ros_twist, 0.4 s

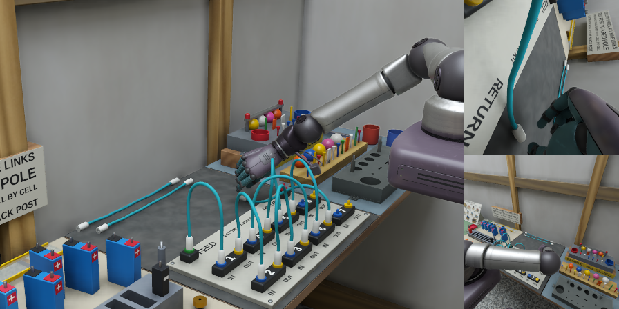R 618 -110 46, 61 -12 -79, 20 98 1, 12, tips 15 28 124, 15 66 125, 6 43 74, -10 40 66, -21 39 60. Base. Camera -197 1218 714, 51 -79 -35, -83 -55 3

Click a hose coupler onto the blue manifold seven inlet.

twist: {linear: {x: -0.012, y: 0.003, z: -0.036}, angular: {x: -0.10, y: -0.40, z: -0.07}}
gripper: {position: 0.012}
thumb: {thumb_x: 0.000, thumb_y: 0.000, thumb_z: 0.000}
index: {index_x: 0.000, index_y: 0.000, index_z: 0.000}
middle: {middle_x: 0.000, middle_y: 0.000, middle_z: 0.000}
ring: {ring_x: 0.000, ring_y: 0.000, ring_z: 0.000}
little: {little_x: 0.000, little_y: 0.000, little_z: 0.000}
cmd_vel: {linear: {x: 0.000, y: 0.000}, angular: {z: 0.000}}
